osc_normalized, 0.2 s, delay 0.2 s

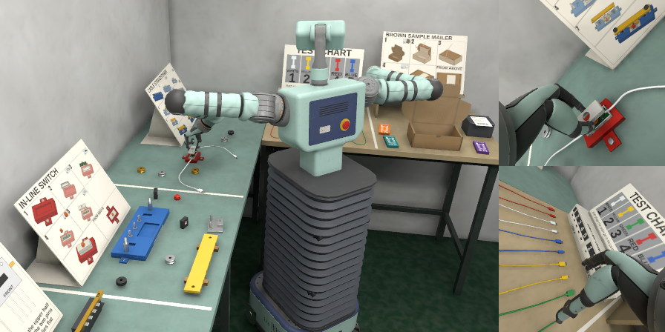R 311 -460 135, 0 0 -100, 100 0 0, 81, tips 13 -10 103, 18 89 104, 3 90 105. L 394 363 49, 0 0 -100, -62 -79 0, 10, tips 12 -23 105, 13 -55 105, 5 -38 53. Base. Camera -1336 1158 970, 75 -47 -47, -52 -85 3

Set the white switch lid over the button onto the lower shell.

[0.000, 0.000, 0.000, 0.000, 0.000, 0.000, -1.00, 0.000, 0.000, 0.000, 0.000, 0.000, 0.000, 0.000, 0.000, 0.000, -0.001, -0.004, -0.049, 0.000, 0.000, 0.000, 1.00, 0.000, 0.000, 0.000, 0.000, 0.000, 0.000, 0.000, 0.000, 0.000, 0.000, 0.000, 0.000]
